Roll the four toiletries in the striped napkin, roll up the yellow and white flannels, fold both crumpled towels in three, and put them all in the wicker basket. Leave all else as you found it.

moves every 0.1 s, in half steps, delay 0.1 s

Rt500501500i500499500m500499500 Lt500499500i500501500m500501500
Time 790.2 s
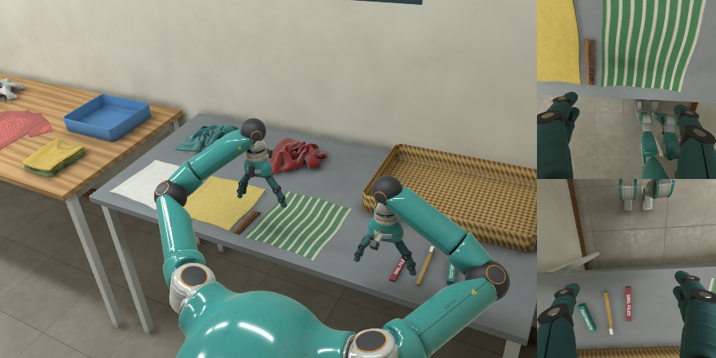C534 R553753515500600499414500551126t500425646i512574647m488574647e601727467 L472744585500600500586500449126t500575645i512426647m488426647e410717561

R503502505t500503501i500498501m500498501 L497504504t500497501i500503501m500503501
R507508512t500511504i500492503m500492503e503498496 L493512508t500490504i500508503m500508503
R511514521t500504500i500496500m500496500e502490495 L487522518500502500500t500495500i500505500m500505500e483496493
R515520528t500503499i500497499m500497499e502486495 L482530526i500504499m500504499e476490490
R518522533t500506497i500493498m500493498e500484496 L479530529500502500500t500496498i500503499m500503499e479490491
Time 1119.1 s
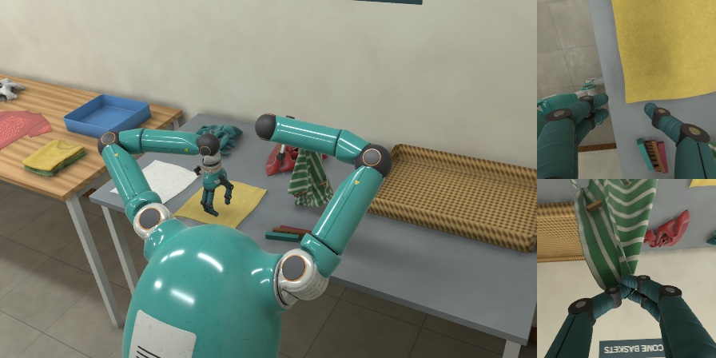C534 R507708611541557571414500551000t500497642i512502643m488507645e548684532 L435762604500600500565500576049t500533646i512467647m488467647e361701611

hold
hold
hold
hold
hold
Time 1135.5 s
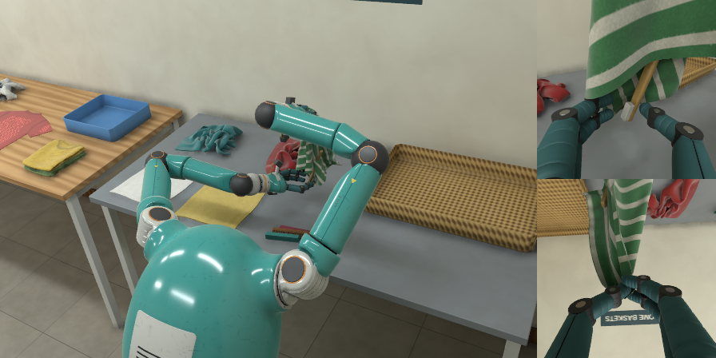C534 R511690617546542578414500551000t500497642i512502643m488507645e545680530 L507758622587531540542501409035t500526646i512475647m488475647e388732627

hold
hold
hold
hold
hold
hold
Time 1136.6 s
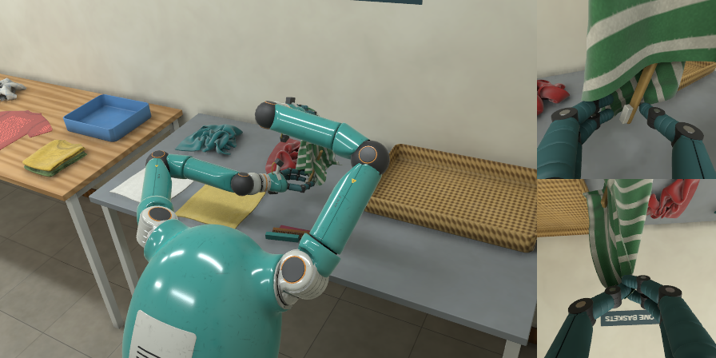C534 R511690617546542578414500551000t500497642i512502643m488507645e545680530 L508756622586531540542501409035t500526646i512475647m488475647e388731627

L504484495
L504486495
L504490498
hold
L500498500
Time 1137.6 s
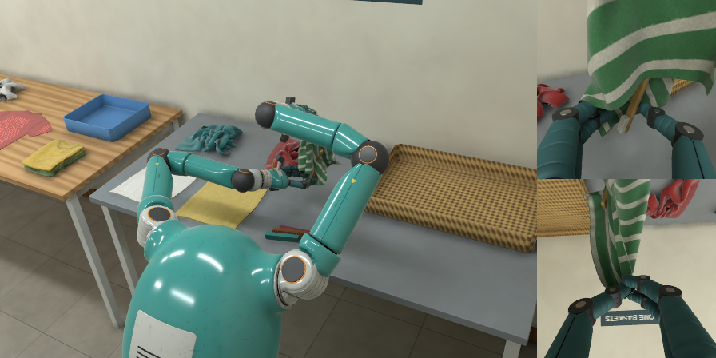C534 R511690617546542578414500551000t500497642i512502643m488507645e545680530 L509753621586531540542501409031t500525646i512476647m488477647e390729627

Lt500497499i500502499m500502499
Lt500494498i500505499m500504499
Lt500501500i500501500m500500501
Lt500497500i500503500m500502500
Lt500502501i500499500m500499500
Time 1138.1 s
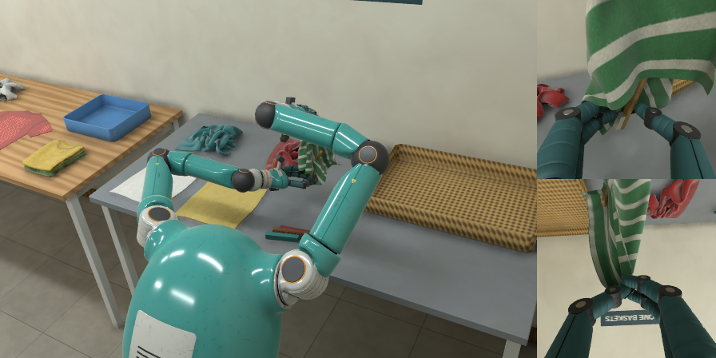C534 R511690617546542578414500551000t500497642i512502643m488507645e545680530 L509753621586531540542501409024t500521644i512480646m488479646e390729627

Lt500496499i500503499m500503499
Lt500497501i500503501m500504501
Li500503501m500503501
Lt500502501i500499501m500499501
Lt500496499i500504499m500503499
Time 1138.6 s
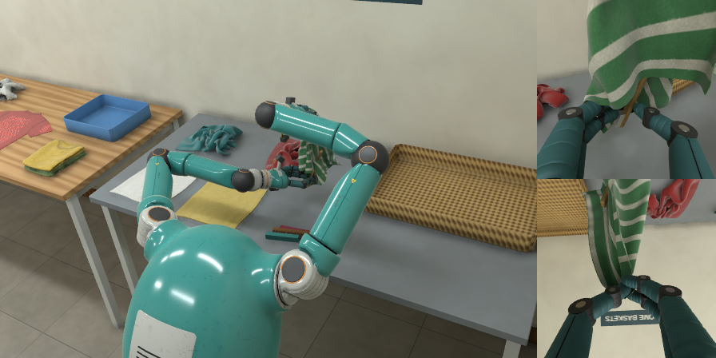C534 R511690617546542578414500551000t500497642i512502643m488507645e545680530 L509753621586531540542501409018t500518645i512483647m488482647e390729627

Lt500495500i500505500m500506500
Lt500496499i500503499m500504499
Lt500500501i500501500m500501500
Lt500499500i500501500m500501500
Lt500495498i500504499m500504499
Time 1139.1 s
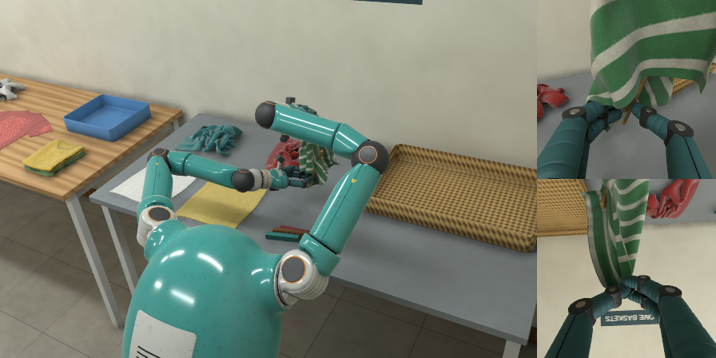C534 R511690617546542578414500551000t500497642i512502643m488507645e545680530 L509753621586531540542501409012t500515645i512486646m488486646e390729627

Lt500499500i500499500m500500501
Lt500496499i500503499m500503499
Lt500502501i500499500m500499500
Lt500497499i500503499m500503499
Lt500497501i500503501m500504501
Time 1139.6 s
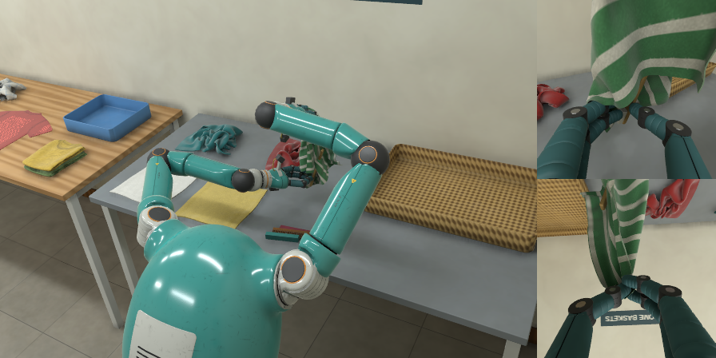C534 R511690617546542578414500551000t500497642i512502643m488507645e545680530 L509753621586531540542501409007t500512645i512488646m488488646e390729627

Lt500497501m500503501
Lt500497501i500503501m500504501
Lt500496500i500505500m500505500
Lt500495500i500505500m500506500
Lt500495500i500505500m500506500
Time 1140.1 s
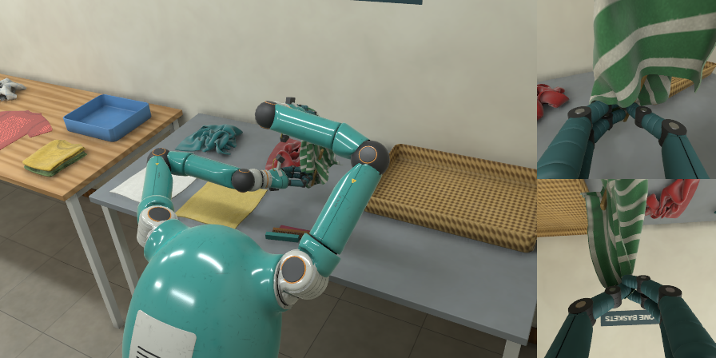C534 R511690617546542578414500551000t500497642i512502643m488507645e545680530 L509753621586531540542501409000t500507645i512493647m488493647e390729627

Lt500496500i500505500m500506500
Lt500496500i500506500m500505499
Lt500495497i500504498m500506497
Lt500490495i500508496m500509495
Lt500486494i500510495m500512495
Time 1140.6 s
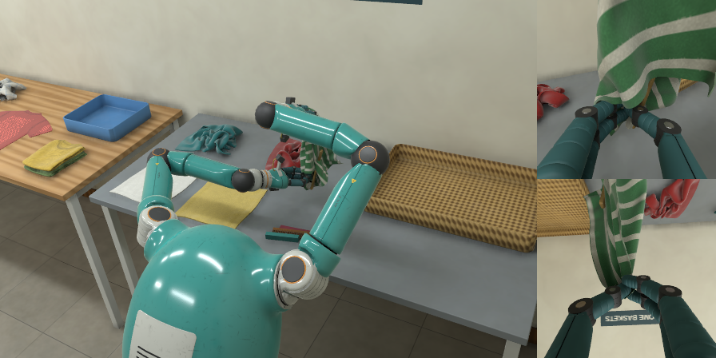C534 R511690617546542578414500551000t500497642i512502643m488507645e545680530 L509753621586531540542501409000t500505646i512497647m488497647e390729627

Lt500487494m500511495
hold
hold
hold
hold
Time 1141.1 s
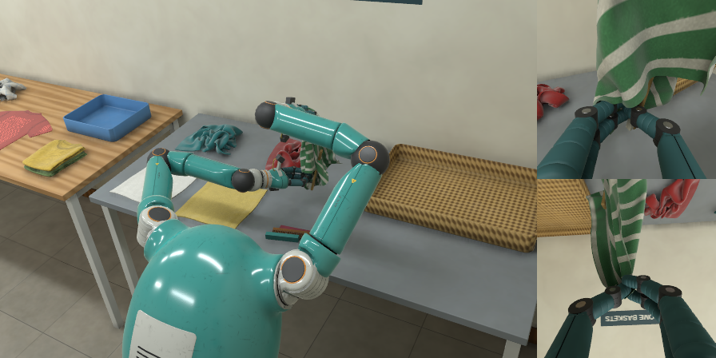C534 R511690617546542578414500551000t500497642i512502643m488507645e545680530 L509753621586531540542501409000t500503646i512497647m488498647e390729627

hold
hold
hold
hold
hold
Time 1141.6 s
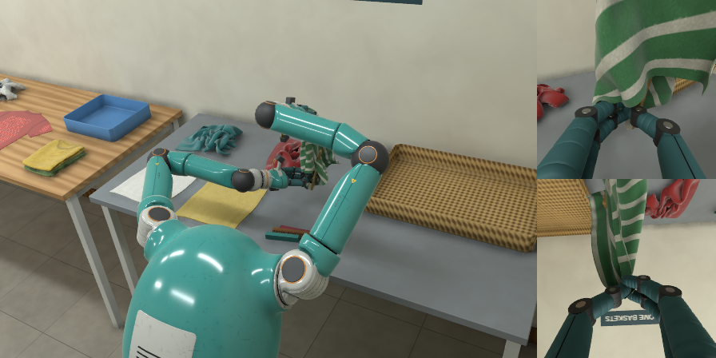C534 R511690617546542578414500551000t500497642i512502643m488507645e545680530 L509753621586531540542501409000t500503646i512497647m488498647e390729627

hold
hold
hold
hold
hold
hold
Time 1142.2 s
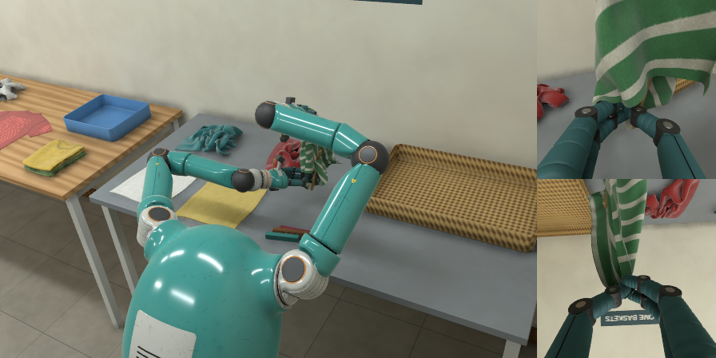C534 R511690617546542578414500551000t500497642i512502643m488507645e545680530 L509753621586531540542501409000t500503646i512497647m488498647e390729627

hold
hold
L500502500t500490495i500508496m500509496
L500504500t500495497i500504498m500505497
L500506500t500507499i500494499m500493499
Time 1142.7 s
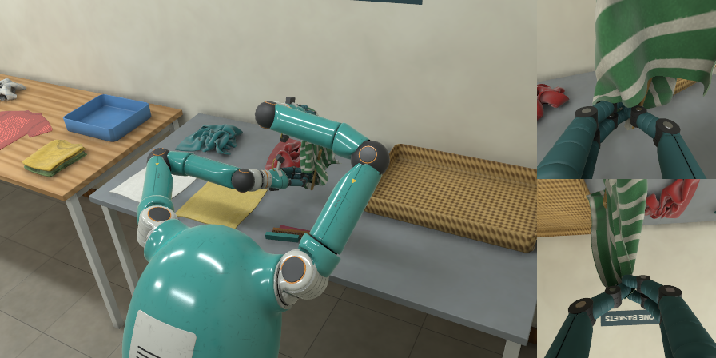C534 R511690617546542578414500551000t500497642i512502643m488507645e545680530 L509753621586531540542501409000t500503646i512497647m488498647e390730627

L498508501t500503500i500497500m500497499
L499510503t500511500i500490500m500489500
L499508503t500505500i500495500m500495500
L500508500t500511500i500489500m500488500
L500508500t500503500i500496500m500496500
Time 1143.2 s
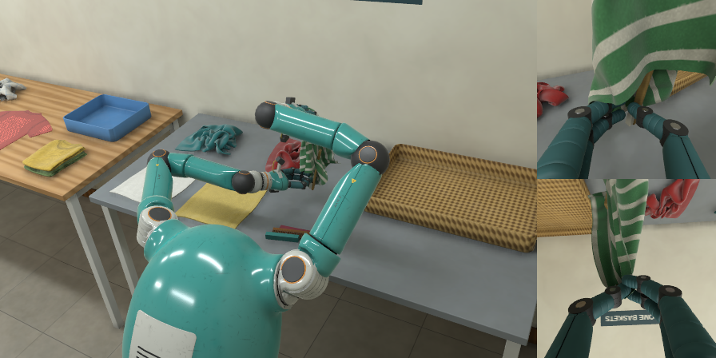C534 R511690617546542578414500551000t500497642i512502643m488507645e545680530 L509755621587531540542501409006t500512645i512490646m488490646e389731627

L500510500t500510500i500490500m500490500
L499510503t500504500i500496500m500496500
L498508501t500509500i500491500m500491500
L500508500t500503500i500496500m500496500
L500508500t500506500i500493500m500493500
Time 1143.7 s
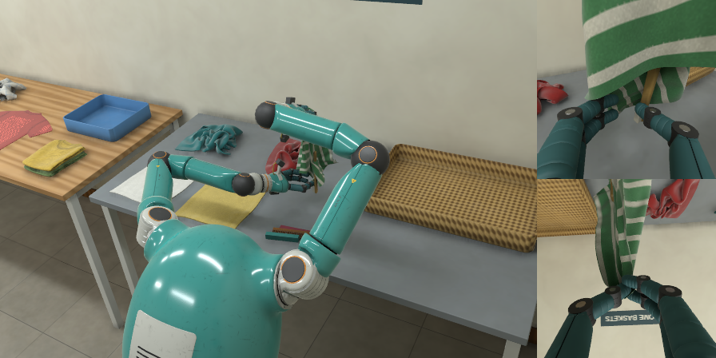C534 R511690617546542578414500551000t500497642i512502643m488507645e545680530 L508757621587531540542501409026t500522645i512479646m488479646e389733627

Lm500496500
L500502500
hold
hold
hold
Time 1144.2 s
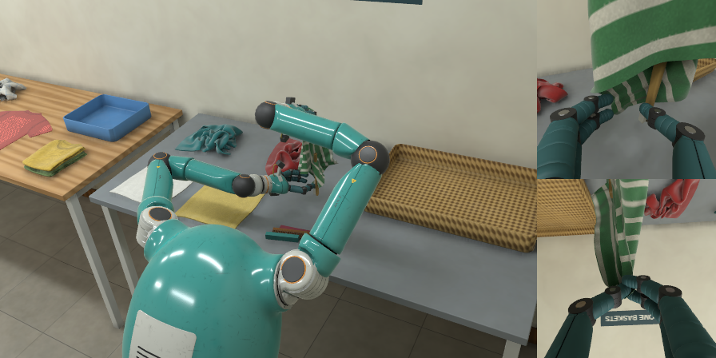C534 R511690617546542578414500551000t500497642i512502643m488507645e545680530 L509758621586531540542501409036t500527645i512474646m488474647e389734627

hold
L500500500
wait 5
L497500499t500501500m500499500
L495500498i500499500
L492500498
L491500496t500501500m500499500e495508498
L488500495t500501500i500499500m500499500e492510498
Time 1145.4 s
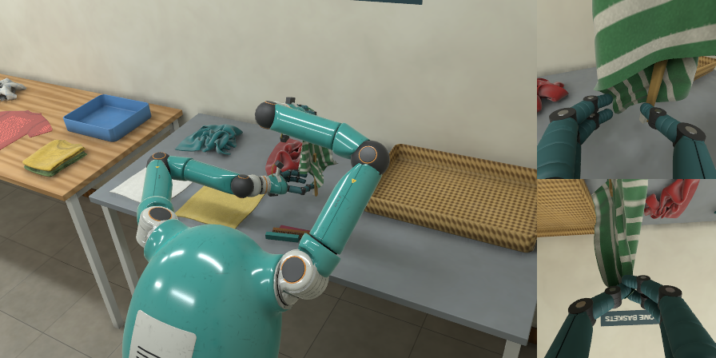C534 R511690617546542578414500551000t500497642i512502643m488507645e545680530 L507758621586531540542501409037t500528645i512473646m488473647e388734627

L488500495i500499500e492506498
L491500496t500501500m500499500e490504499
L494500497
hold
hold
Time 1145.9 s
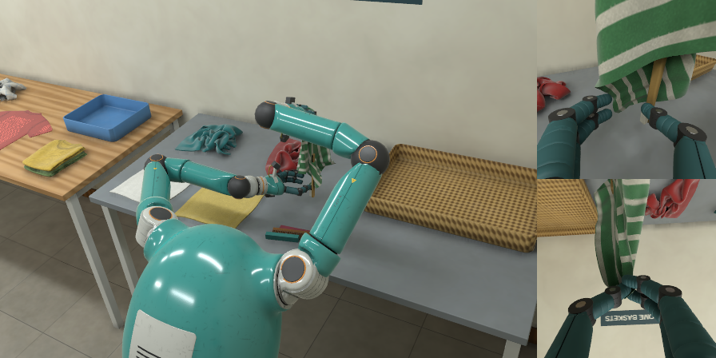C534 R511690617546542578414500551000t500497642i512502643m488507645e545680530 L505758620586531540542501409039t500529645i512472646m488472647e386735627

hold
hold
hold
hold
hold
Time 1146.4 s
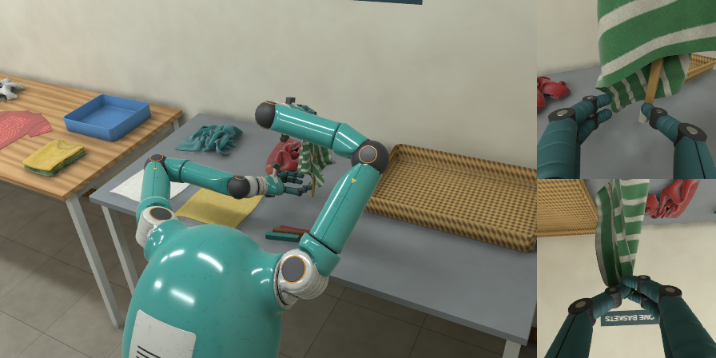C534 R511690617546542578414500551000t500497642i512502643m488507645e545680530 L505758620586531540542501409040t500529645i512472646m488472647e386735627

hold
hold
hold
hold
L503500501
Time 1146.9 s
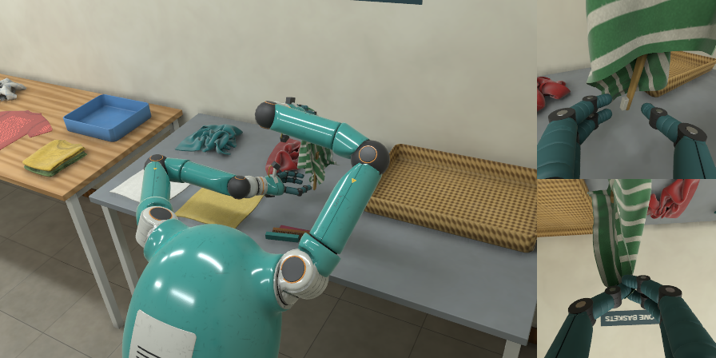C534 R511690617546542578414500551000t500497642i512502643m488507645e545680530 L505758620586531540542501409040t500529645i512472646m488472647e386735627

L505500502
L508502502
L509502504
L510500506
L510500506
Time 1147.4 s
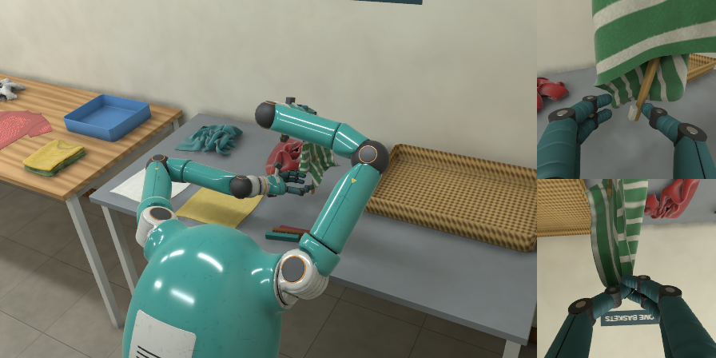C534 R511690617546542578414500551000t500497642i512502643m488507645e545680530 L507758621586531540542501409040t500529645i512472646m488472647e388736627

L510500506
L510500506
L510500506
L510502506
L507500505
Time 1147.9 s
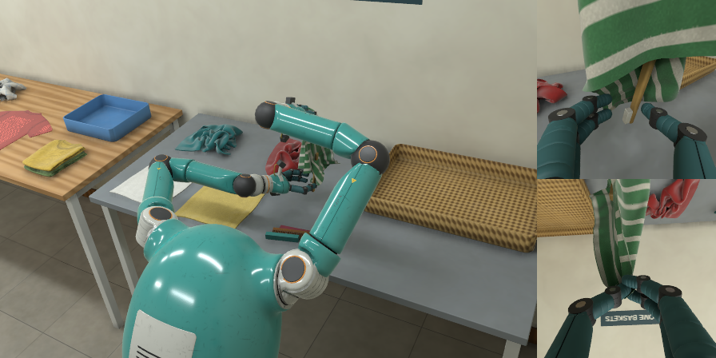C534 R511690617546542578414500551000t500497642i512502643m488507645e545680530 L510759622587531540542501409040t500529645i512472646m488472647e390736627

L506500503
hold
hold
hold
hold
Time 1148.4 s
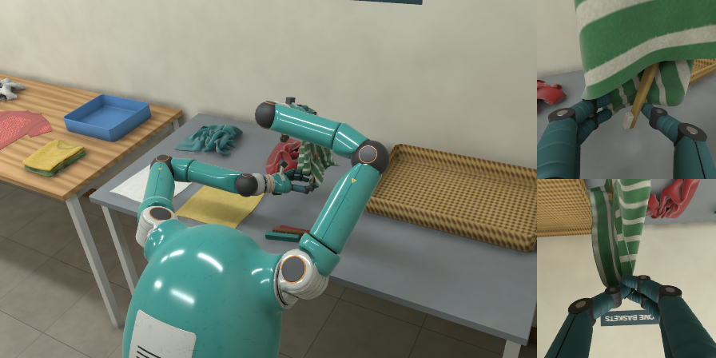C534 R511690617546542578414500551000t500497642i512502643m488507645e545680530 L511759623586531540542501409040t500529645i512472646m488472647e391736627

hold
hold
hold
hold
hold
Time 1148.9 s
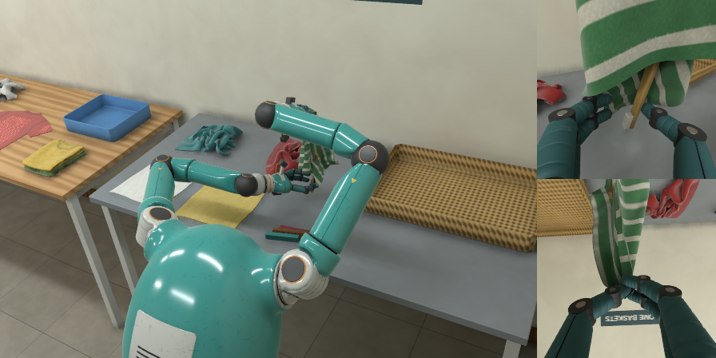C534 R511690617546542578414500551000t500497642i512502643m488507645e545680530 L511759623586531540542501409040t500529645i512472646m488472647e391736627

hold
hold
hold
hold
hold
L503500496t500499500i500501500m500502500
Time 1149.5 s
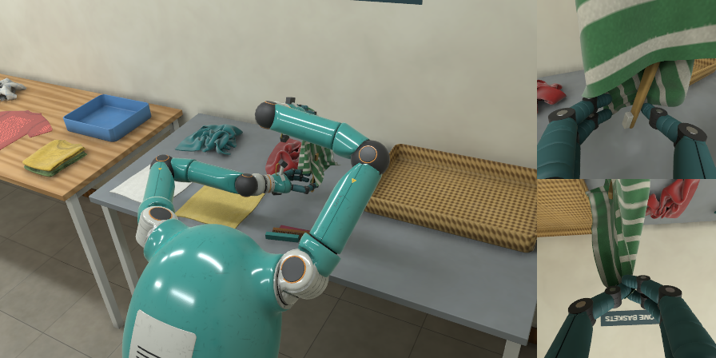C534 R511690617546542578414500551000t500497642i512502643m488507645e545680530 L511759623586531540542501409040t500529645i512472646m488472647e391736627

L503500494m500501500
L503500494t500495499i500504499m500504499
Lt500495500i500505500m500505500
hold
Lt500496501i500504501m500504501
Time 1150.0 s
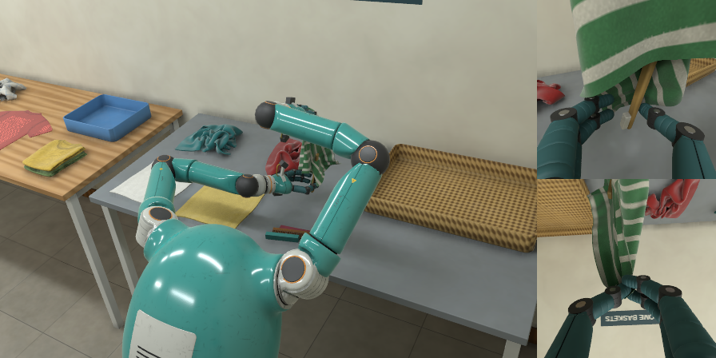C534 R511690617546542578414500551000t500497642i512502643m488507645e545680530 L511759622586531540542501409030t500524645i512477646m488477646e392737627

Lt500496500i500504500m500504500
Lt500496499m500503499
Lt500498500m500502500
Lt500497499i500503499m500503499
Lt500498500i500503500m500502500
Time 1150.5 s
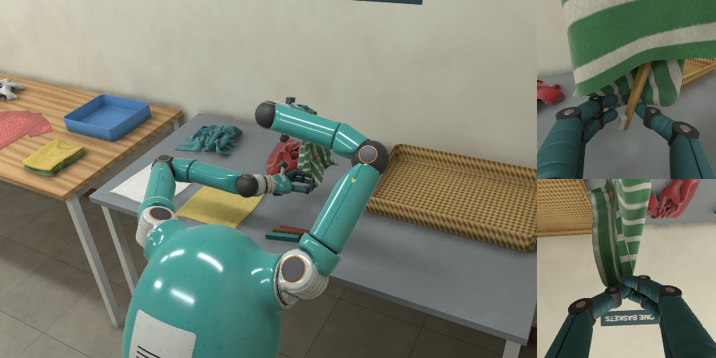C534 R511690617546542578414500551000t500497642i512502643m488507645e545680530 L511759622587531540542501409022t500520645i512480646m488481646e392737627

Lt500496500i500504500m500504500
Lt500500501i500500501m500500501
Lt500495499i500503499m500504499
Lt500491497i500507498m500508498
Lt500489496i500508497m500509497
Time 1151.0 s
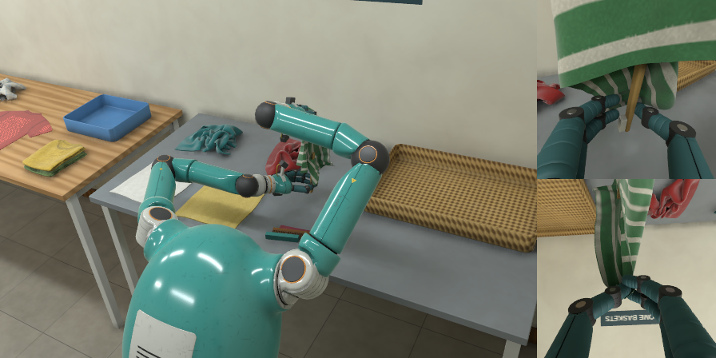C534 R511690617546542578414500551000t500497642i512502643m488507645e545680530 L511759622586531540542501409012t500514644i512485646m488485646e392737627

Li500507498m500507498
Lt500495499i500505499m500505499
Lt500506503i500495502m500496502
Lt500503502i500497501m500498501
Lt500505503i500498502m500497502
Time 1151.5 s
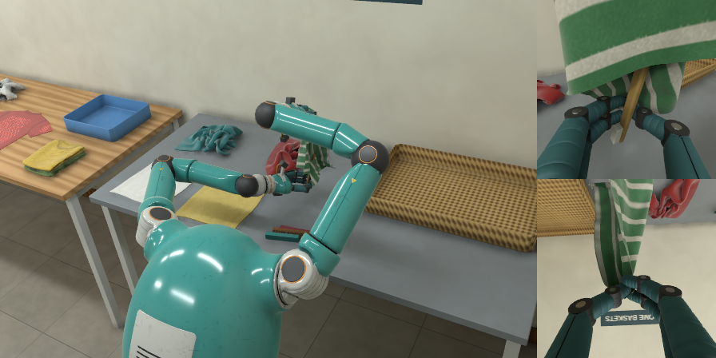C534 R511690617546542578414500551000t500497642i512502643m488507645e545680530 L511759622586531540542501409005t500510644i512488645m488489645e392737627

Lt500500501m500500501
Lt500495498i500504499m500503499
Lt500498501i500501501m500502501
Lt500497501i500503501m500504501
hold
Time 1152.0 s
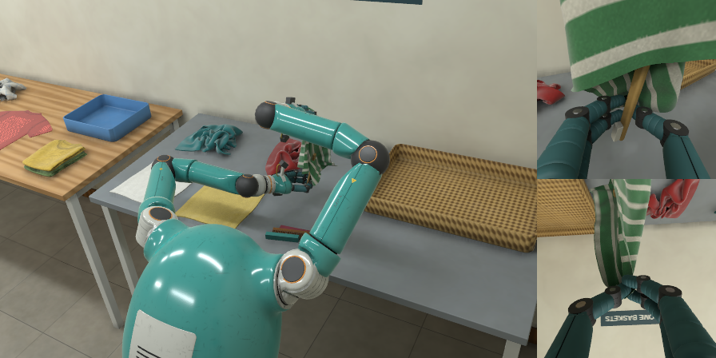C534 R511690617546542578414500551000t500497642i512502643m488507645e545680530 L511759622586531540542501409001t500509645i512490646m488491647e392737627

Lt500496500i500505500m500505500
Lt500495500i500506500m500506500
Li500506500m500506500
Lt500495500i500505500m500506500
Lt500497499i500503499m500504499
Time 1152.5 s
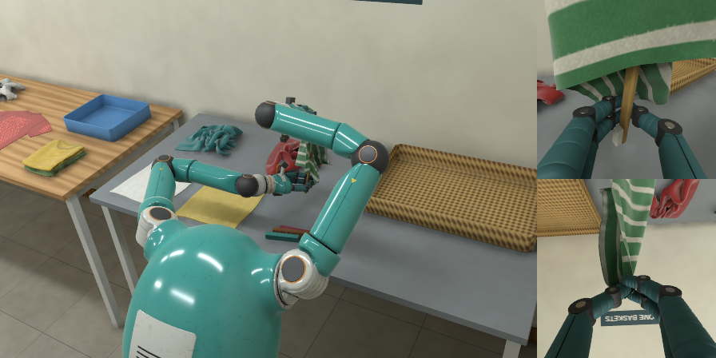C534 R511690617546542578414500551000t500497642i512502643m488507645e545680530 L511759622586531540542501409000t500505646i512495648m488496648e392737627

Lt500492496i500506497m500507496
Lt500488494i500510495m500511494
Lt500487494m500511495
hold
Li500509496
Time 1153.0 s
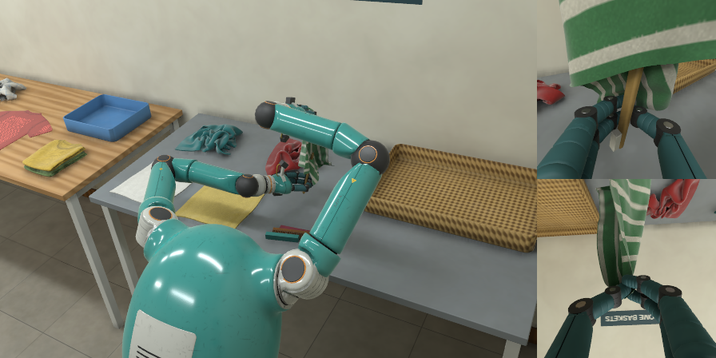C534 R511690617546542578414500551000t500497642i512502643m488507645e545680530 L511759622586531540542501409000t500503645i512497647m488498647e392737627

hold
hold
hold
hold
hold
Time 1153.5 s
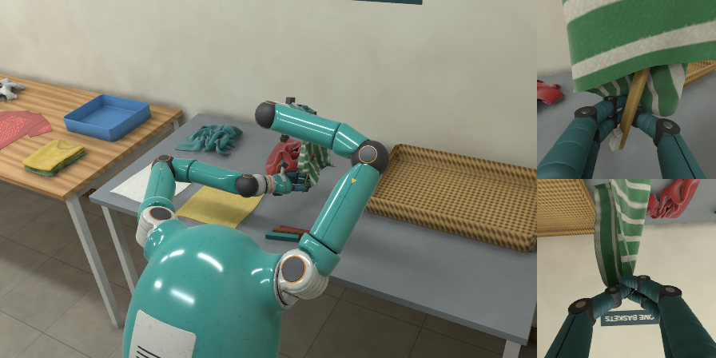C534 R511690617546542578414500551000t500497642i512502643m488507645e545680530 L511759622586531540542501409000t500503645i512497647m488498647e392737627

hold
hold
hold
hold
hold
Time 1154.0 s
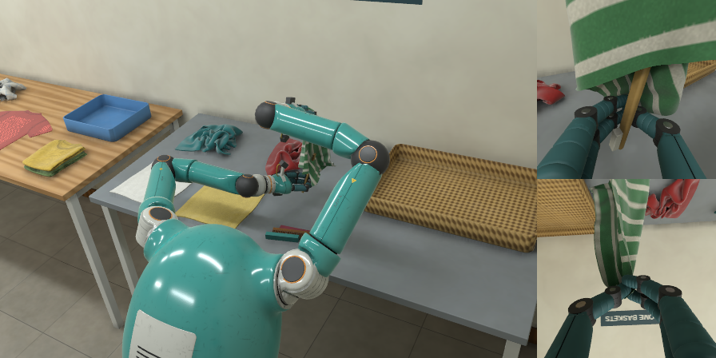C534 R511690617546542578414500551000t500497642i512502643m488507645e545680530 L511759622586531540542501409000t500503645i512497647m488498647e392737627

hold
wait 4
Lt500491495i500508496m500508495
Lt500498497i500502498m500502497
Lt500505500i500496500m500495499
Lt500507500i500494500m500493500
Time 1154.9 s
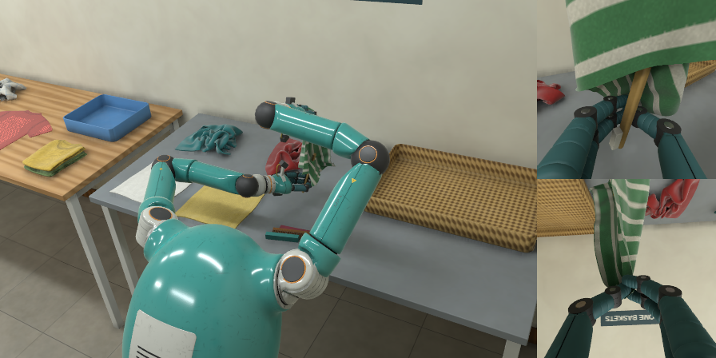C534 R511690617546542578414500551000t500497642i512502643m488507645e545680530 L511759622586531540542501409000t500504645i512496646m488496646e392737627

hold
hold
Lm500499500
Lt500501500i500499500m500499500
Lt500503500i500497500m500497500
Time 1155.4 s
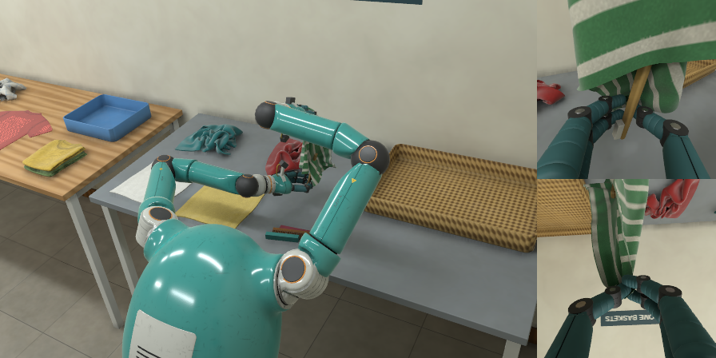C534 R511690617546542578414500551000t500497642i512502643m488507645e545680530 L511759622586531540542501409002t500510645i512491647m488491647e392737627

L499500498
Lm500498500
hold
Lt500503500i500497500m500497500
L498498501
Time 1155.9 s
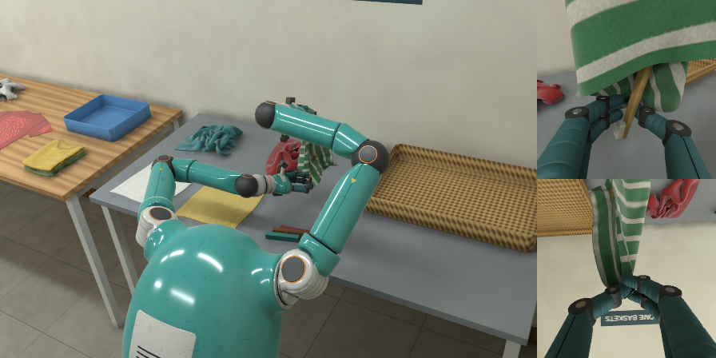C534 R511690617546542578414500551000t500497642i512502643m488507645e545680530 L511759621586531540542501409009t500513645i512488647m488488647e392737627

hold
hold
Lt500503500i500497500m500497500
L499500498t500501500i500499500m500499500
Lt500505500i500495500m500495500
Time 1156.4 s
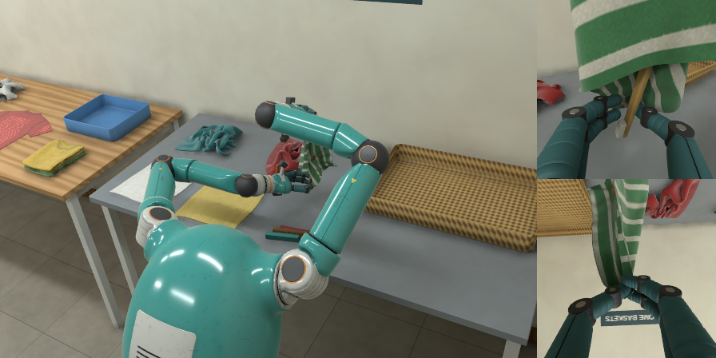C534 R511690617546542578414500551000t500497642i512502643m488507645e545680530 L511758621587531540542501409016t500517645i512485647m488484647e391736627

L497500499t500501500i500499500m500499500
L495498498t500505500i500495500m500495500
L488496495t500501500i500499500m500499500
L487496493t500504500i500495500m500496500
L487496493t500501500i500499500m500499500
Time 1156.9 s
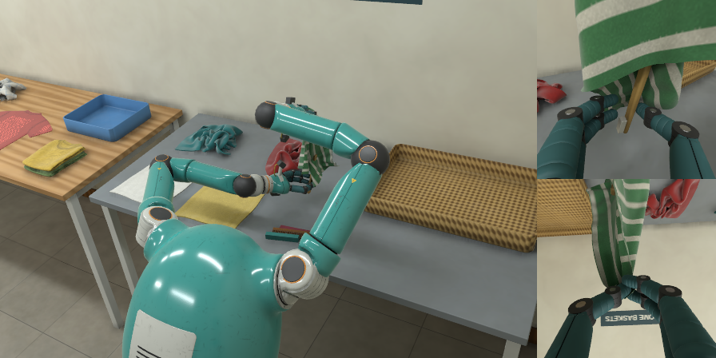C534 R511690617546542578414500551000t500497642i512502643m488507645e545680530 L509758620587531540541501409023t500521645i512481647m488480647e390736627

L488496495t500503500i500496500m500497500
L489496497
L494498497m500498500
hold
hold
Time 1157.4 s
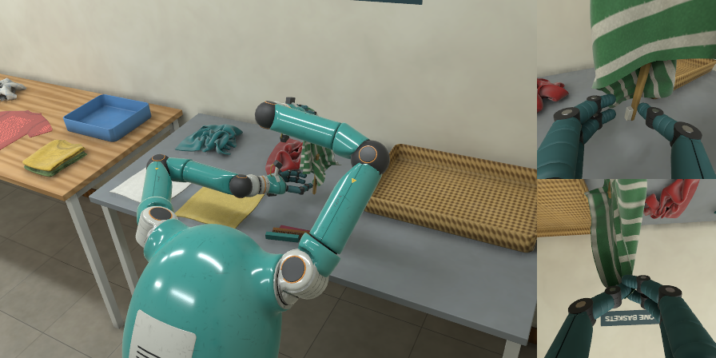C534 R511690617546542578414500551000t500497642i512502643m488507645e545680530 L507757619587531540542501409030t500524645i512477647m488478647e388735627

hold
hold
hold
hold
hold
